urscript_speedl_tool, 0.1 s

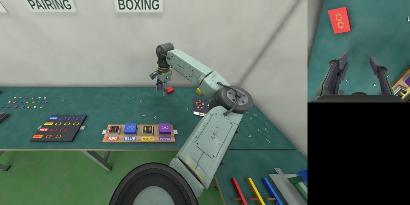R 55 425 534, 0 100 -1, 45 -1 -89, 56. Base. Head 0 45. Camera 506, 0 71 71, 100 0 0

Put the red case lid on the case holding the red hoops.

speedl(in_tool([0.216, -0.108, 0.014, 0.00, -0.04, -0.41]), a=5)
rq_move(135)
set_base([0.000, 0.000, 0.00])
set_head([0.00, 0.00])
